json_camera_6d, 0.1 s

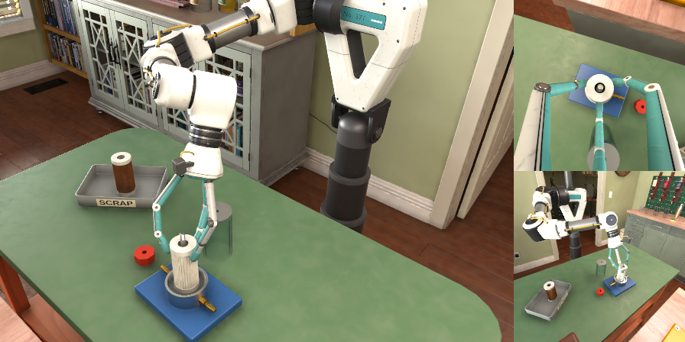R -134 148 855, -19 97 17, -63 -26 73, 45, tips 0 -29 199, 26 15 199, -24 14 199. Camera 744, 2 -83 -56
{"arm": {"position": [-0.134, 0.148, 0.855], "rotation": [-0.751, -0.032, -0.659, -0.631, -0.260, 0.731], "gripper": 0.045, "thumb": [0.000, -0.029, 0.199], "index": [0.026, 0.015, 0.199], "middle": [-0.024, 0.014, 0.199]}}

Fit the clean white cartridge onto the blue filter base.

{"arm": {"position": [-0.134, 0.153, 0.858], "rotation": [-0.751, -0.028, -0.659, -0.631, -0.264, 0.730], "gripper": 0.030, "thumb": [0.001, -0.012, 0.194], "index": [0.001, -0.001, 0.190], "middle": [-0.004, 0.003, 0.193]}}
